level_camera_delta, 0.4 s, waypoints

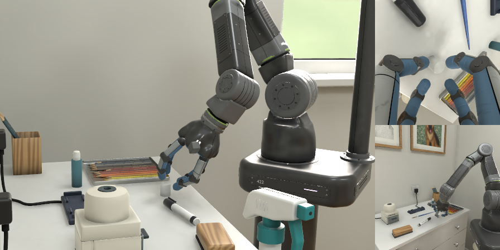R -23 392 1290, -55 83 11, -44 -39 81, 39, tips 0 -28 147, 28 0 147, 0 28 147, -28 0 147. Camera 438, 1 21 98, 100 -3 0

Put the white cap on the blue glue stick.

R487521503500500500500t500499500i500500500m500500500r500500500
